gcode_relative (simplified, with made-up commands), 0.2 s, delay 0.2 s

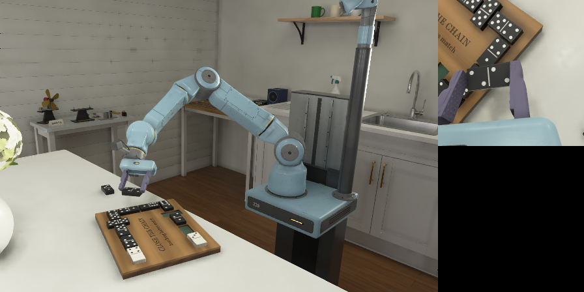R 685 -161 75, 65 43 -62, 55 -84 -2, 55. Base. Camera 1201 719 488, -69 -67 -27, -70 72 3

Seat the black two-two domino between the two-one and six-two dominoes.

G91 G1 X-13.1 Y41.3 Z-4.3 A-0.4 B0.9 C12.3 S52.4
